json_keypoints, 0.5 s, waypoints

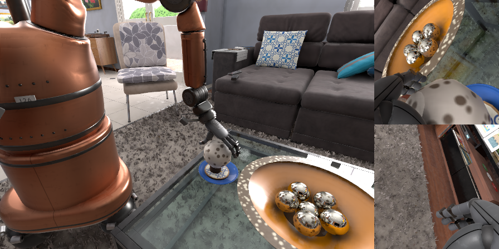R 429 17 585, 0 0 -100, 100 0 0, 81, tips 13 -10 103, 18 89 104, 3 90 105, -11 90 102. L 196 599 460, 0 0 -100, -71 -71 0, 81, tips 12 31 90, 18 -110 90, 3 -110 91, -11 -110 89. Camera 729 413 849, -88 13 -45, 15 99 -1
{"right": {"points": [428.7, 16.8, 705.0, 378.4, 16.6, 585.0, 479.0, 16.7, 585.0], "thumb": [12.5, -10.3, 103.3], "index": [17.8, 89.0, 104.3], "middle": [3.3, 89.6, 105.3], "ring": [-10.6, 89.9, 102.2]}, "left": {"points": [195.5, 599.3, 579.7, 160.6, 563.4, 459.6, 231.6, 634.7, 459.8], "thumb": [12.2, 30.8, 90.4], "index": [18.1, -109.5, 90.3], "middle": [2.9, -109.7, 91.3], "ring": [-10.6, -110.2, 88.6]}}

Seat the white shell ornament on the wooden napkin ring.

{"right": {"points": [428.9, 16.8, 705.8, 378.6, 16.6, 585.8, 479.2, 16.7, 585.8]}, "left": {"points": [195.5, 599.2, 629.7, 160.6, 563.5, 509.6, 231.5, 634.6, 509.8], "thumb": [11.9, 30.8, 90.1], "index": [18.0, -109.3, 89.8], "middle": [3.1, -109.9, 91.6], "ring": [-10.5, -110.4, 88.7]}}
